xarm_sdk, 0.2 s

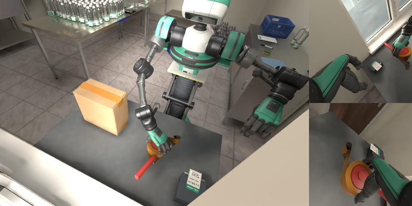R 597 22 93, 7 -8 -99, 11 99 -7, 96, tips 0 -9 121, 22 108 121, 4 105 123, -14 96 121, -29 81 110. L 513 332 352, 11 -12 -99, -96 24 -13, 46, tips 15 -16 124, 23 -77 125, 6 -77 125, -10 -41 66, -22 -39 60. Base. Camera 971 112 792, -66 -24 -72, -41 91 8
right.set_servo_cartesian([597.3, 21.6, 93.4, -176.1, 4.2, 173.7])
right.set_gripper_position(850)
right.move_thumb(-0.2, -9.4, 121.3)
right.move_index(22.5, 108.3, 121.4)
right.move_middle(3.9, 104.8, 122.9)
right.move_ring(-14.0, 96.4, 121.0)
right.move_little(-29.3, 81.2, 110.4)
left.set_servo_cartesian([513.3, 332.0, 351.6, -172.2, -5.3, -104.5])
left.set_gripper_position(408)
left.move_thumb(14.7, -16.0, 124.3)
left.move_index(23.2, -77.0, 125.3)
left.move_middle(6.0, -77.2, 125.4)
left.move_ring(-10.4, -40.6, 66.1)
left.move_little(-21.6, -39.2, 59.7)
base.move(0.0, 0.0, 0.0)

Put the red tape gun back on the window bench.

right.set_servo_cartesian([597.0, 22.2, 61.8, -176.2, 4.5, 173.8])
right.set_gripper_position(762)
right.move_thumb(-2.3, 25.4, 123.5)
right.move_index(20.0, 100.4, 123.8)
right.move_middle(3.6, 94.4, 123.6)
right.move_ring(-12.6, 85.5, 121.4)
right.move_little(-25.1, 75.6, 110.6)
left.set_servo_cartesian([512.7, 331.9, 351.8, -172.2, -5.3, -104.5])
left.move_thumb(14.0, -15.8, 124.2)
left.move_index(23.1, -76.3, 125.3)
left.move_middle(6.0, -77.3, 125.4)
left.move_ring(-10.5, -40.6, 66.3)
left.move_little(-21.3, -39.2, 60.1)
base.move(0.0, 0.1, 0.0)
